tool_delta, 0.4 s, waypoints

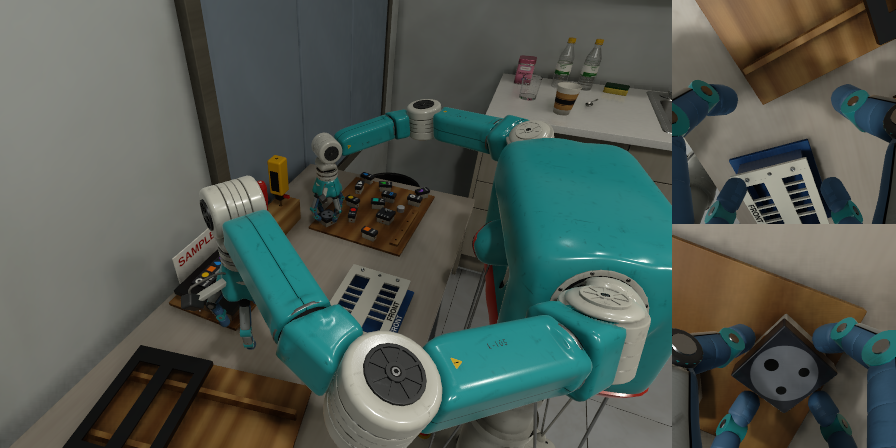R -27 716 1039, 0 100 0, -62 0 78, 50, tips 0 -32 123, 32 0 123, 0 32 123, -32 0 123. L -131 512 449, 0 100 0, -100 0 -5, 76, tips 0 45 123, 44 0 123, 0 -45 123, -44 0 123. Base. Camera 757, 0 59 81, 100 0 0

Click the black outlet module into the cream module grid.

R500500501500500500476t500510498i491500498m500490498r510500498 L500500500500500500501t500499500i500500500m500500500r500500500 B500500500
